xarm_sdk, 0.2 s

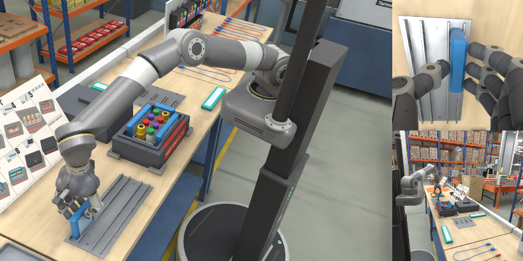R 280 701 100, 4 1 -100, 97 22 4, 22, tips 0 -23 176, 30 22 178, 0 22 178, -30 21 179. Base. Camera -308 1117 965, 39 -69 -61, -81 -57 12
arm.set_servo_cartesian([279.9, 700.6, 100.4, 177.6, -0.1, 102.9])
arm.set_gripper_position(121)
arm.move_thumb(0.0, -23.1, 176.2)
arm.move_index(30.3, 22.0, 178.2)
arm.move_middle(0.0, 21.9, 178.0)
arm.move_ring(-30.3, 20.6, 178.5)
base.move(0.0, 0.0, 0.0)

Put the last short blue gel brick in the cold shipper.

arm.set_servo_cartesian([279.8, 700.8, 99.3, 177.6, -0.2, 102.9])
arm.set_gripper_position(23)
arm.move_thumb(0.0, -22.1, 176.2)
arm.move_index(30.3, 17.0, 178.2)
arm.move_middle(0.0, 16.9, 178.0)
arm.move_ring(-30.3, 18.6, 178.5)
